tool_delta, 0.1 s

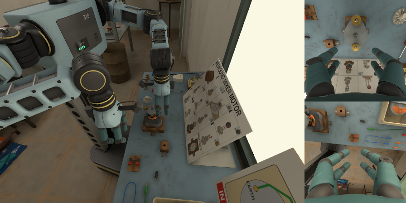R -134 368 241, 0 100 -1, 2 -1 -100, 24, tips 19 -20 131, 19 20 131, -19 21 131, -19 -20 131. L 12 452 441, 0 100 0, 9 0 100, 78, tips 18 46 131, 19 -48 131, -19 -49 131, -19 48 131. Base. Camera 619, -5 70 71, 100 7 0

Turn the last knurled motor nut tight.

R500500500500500500499t500500499i500500499m500501500r500500500 L502508503500500448478t500487500i500512500m500512500r500488500 B500500500
